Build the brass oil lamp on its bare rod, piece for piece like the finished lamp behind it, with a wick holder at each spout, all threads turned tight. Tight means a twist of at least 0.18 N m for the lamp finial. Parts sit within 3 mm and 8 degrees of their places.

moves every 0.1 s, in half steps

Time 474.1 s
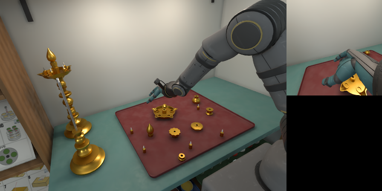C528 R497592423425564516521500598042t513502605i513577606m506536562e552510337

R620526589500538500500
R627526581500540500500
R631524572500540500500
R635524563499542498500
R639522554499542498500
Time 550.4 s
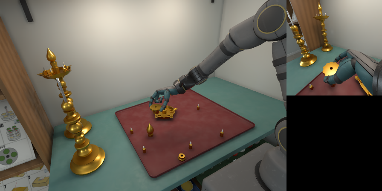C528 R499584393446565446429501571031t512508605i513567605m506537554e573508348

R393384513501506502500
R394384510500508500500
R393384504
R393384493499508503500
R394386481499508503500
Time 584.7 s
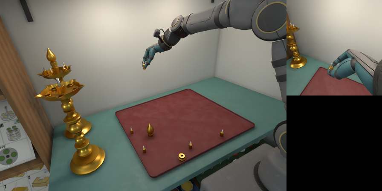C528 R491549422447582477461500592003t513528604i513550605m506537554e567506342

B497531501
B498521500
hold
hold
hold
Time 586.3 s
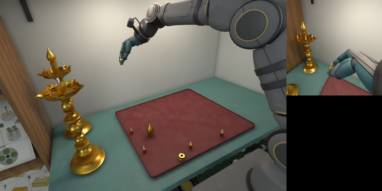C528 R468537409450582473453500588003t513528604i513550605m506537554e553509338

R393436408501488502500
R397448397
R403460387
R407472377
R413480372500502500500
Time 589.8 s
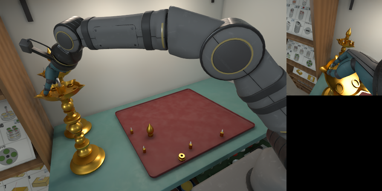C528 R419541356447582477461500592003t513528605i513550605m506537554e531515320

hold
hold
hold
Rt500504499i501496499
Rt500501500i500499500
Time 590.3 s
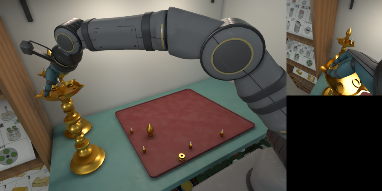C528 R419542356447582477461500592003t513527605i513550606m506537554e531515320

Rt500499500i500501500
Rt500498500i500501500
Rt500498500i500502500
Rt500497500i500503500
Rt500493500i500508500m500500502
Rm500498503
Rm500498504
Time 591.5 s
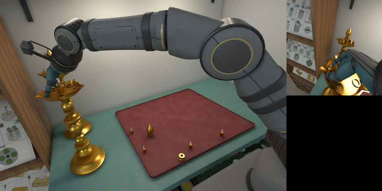C528 R419542357447582477461500592015t512520604i513560606m505536562e531515320

hold
hold
R505490502t500496500
R516468507
R528438510t501497501
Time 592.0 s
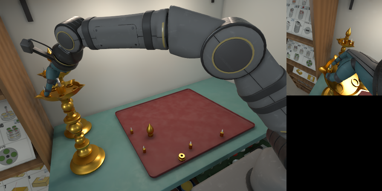C528 R420540357447582477461500592018t512517604i512560606m505537562e531514320

R541408512t501499501
R548388508500498500500t500502500
R551372502498494501500
R555378504498492501500
R565400523497490504500t500501500
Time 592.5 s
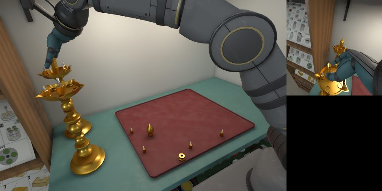C528 R429519357448582476458500591017t513518604i512560606m505537562e535512321

R577434553497488504500
R589470583497486504500
R596498604496484502500
R600514616496482502500
R603520624496482502500
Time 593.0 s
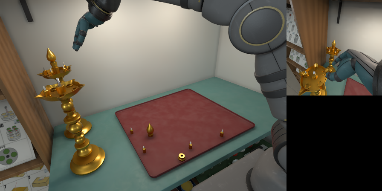C528 R446515374449580469449501586017t513519604i512560606m505537562e546507326

R603522626497482504500
R604524623496480505500
R609530618496480505500
R611540610496478505500
R616552598496478505500
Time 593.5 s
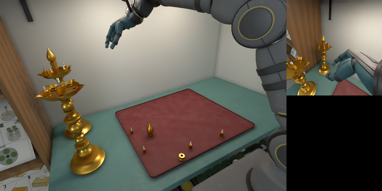C528 R467521396451578460439502579017t513519604i512560606m505537562e553507335

R617564584496478505500
R621578566494478506500
R619590546493478504500
R616602525493478504500
R610608505493478504500
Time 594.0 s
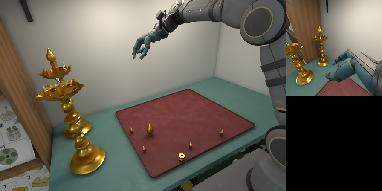C528 R489537406455575451428502569017t513519604i512560606m505537562e561508341

R604614486494478506500
R598618471494478506500
R594620460491480505500
R589622451491482505500
R587622450491484505500
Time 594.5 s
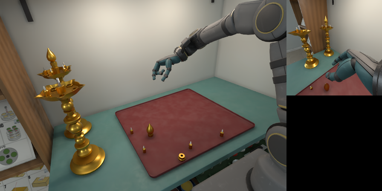C528 R508560399459570442419502559017t513519604i512560606m505537562e568507340

R586622448491486505500
R586622448489488506500
R586624446489492506500
R586622446489496509500
R586622446489500509500e520524537
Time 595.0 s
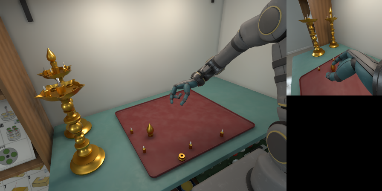C528 R524583389459564435416502554017t513519604i512560606m505537562e572508343

R586622446489504509500
R580624447489506509500
R564626446490506508500
R542618452494506506500
R519602460
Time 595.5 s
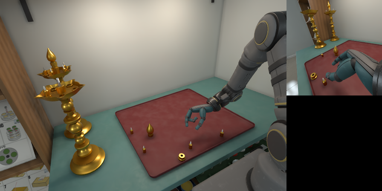C528 R537607378453558433418500557017t513519604i512560606m505537562e577516353

R506578469498502501500
R499548482
hold
hold
hold
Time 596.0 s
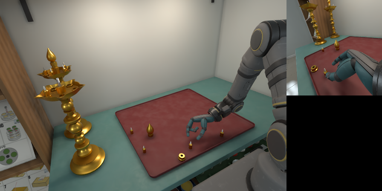C528 R537615375453557433418500558017t513519604i512560606m505537562e579521358

hold
hold
hold
hold
R498498501
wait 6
R491516489
R484530479
R479538470
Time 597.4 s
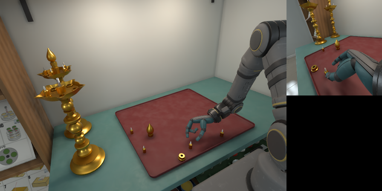C528 R536616374453557433418500558017t513519604i512560606m505537562e579521359

R480536472501500502500
R486526478
hold
hold
hold
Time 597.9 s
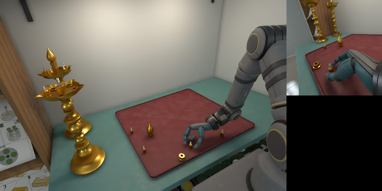C528 R533621370452557433418500558017t513519604i512560606m505537562e579524361

hold
Rt500503500i500495500
Rt500505500i500493500
Ri500493499
Rt500504500i501493499
Rt500504500i501494500
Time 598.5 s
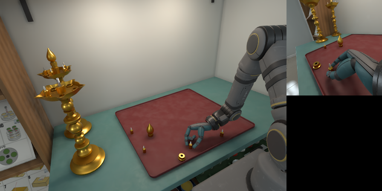C528 R533621370453557433418500558008t513523604i513552605m505537562e579524361

Rt500504500
Rt500504500i500495500
Rt500502499i500497499
Rt500506498i501493497m500500498
Rt500507498m500500497
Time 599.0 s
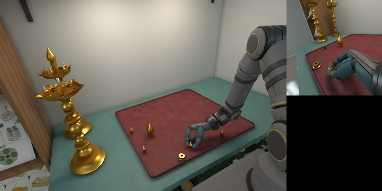C528 R533621370453557433418500558004t513525604i513548605m505537562e579524361

R498496501t500508498i501493498
R496474502t501508498m500500497
R489446506
R471418514500498500500m500500497
R446400523500496500500
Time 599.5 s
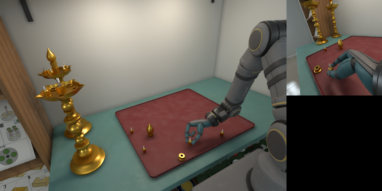C528 R532615371453557433418500558004t513526604i513548606m505537558e578520357

R423392534500494500500
R406392540500492500500m500500498
R396392544498492501500
R393394545498492501500
R393394545498492501500
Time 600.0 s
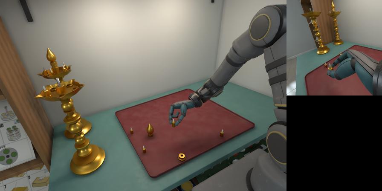C528 R515595378456557431415500553004t513526604i513548606m505537555e571512349

R393394545500492500500
R393394545500492500500
R394396544500492500500
R407408538
R423424531
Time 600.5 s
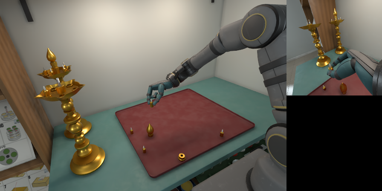C528 R495575387461557428412501548004t513526604i513548606m505537555e565512348

R450450521501498502500
hold
hold
hold
hold
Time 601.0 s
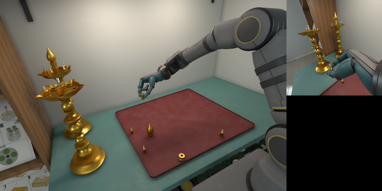C528 R488569390461557428412500547004t513526604i513548606m505537555e562513349

hold
B500504500
B500516500
B500532500
B500546499
B500554499
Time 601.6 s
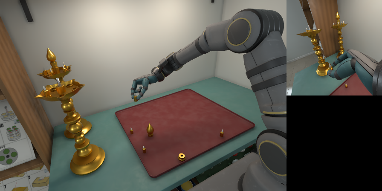C528 R479569385461557428412500548004t513526604i513548606m505537555e552513344

B501556499
B501551500
B500540500
B500524500
hold
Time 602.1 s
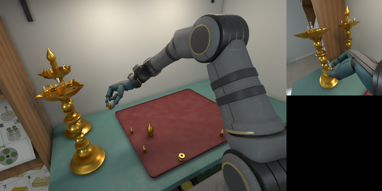C528 R457569375461558428412500548004t513526604i513548606m505537555e532513335

hold
hold
hold
hold
hold
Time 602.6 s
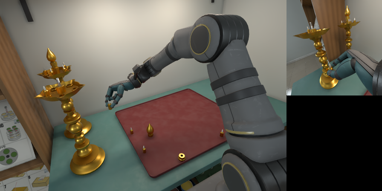C528 R458569376461557428412500548004t513526604i513548606m505537555e532513335

hold
R490476508500498500500
R479450516500496500500
R463416525500494500500
R454392528500492500500
R452372520500492500500
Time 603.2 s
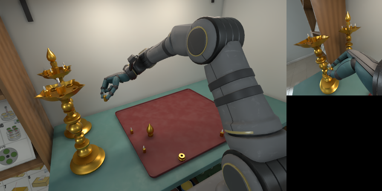C528 R454559379463558427411500545004t513526604i513548606m505537555e530514336

R455362504500492500500
R459362484501492502500
R459372470
R449402469499496503500
R435436474498496501500
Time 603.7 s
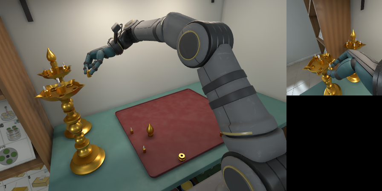C528 R445535377467558426409500541004t513526604i513548606m505537555e525515336

R425470484
R420494492
R431518495
R445534496
R467546498
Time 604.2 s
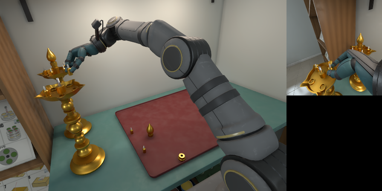C528 R432532375468557425408500539004t513526604i513548606m505537555e517522339

R481548499
R493536499
hold
hold
hold
